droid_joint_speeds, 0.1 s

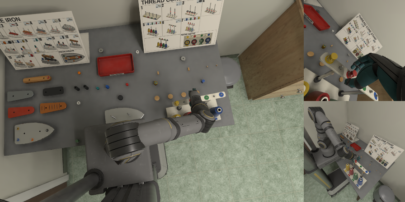R joints 52 5 -30 127 56 49 -116, 216 -322 211, 3 -9 -100, 99 -12 4, 32, tips 13 17 105, 18 62 106, 3 62 105. Torso joints 595. Base. Camera 64 -116 1095, 19 -3 -98, -15 -99 0

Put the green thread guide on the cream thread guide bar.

[-0.04, -0.21, -0.02, -0.09, -0.29, 0.08, 0.35, 0.59, 0.000, 0.000, 0.000, 0.000, 0.000, 0.000, 0.000, 0.000, 0.000, 0.000, 0.000, 0.000, 0.00]
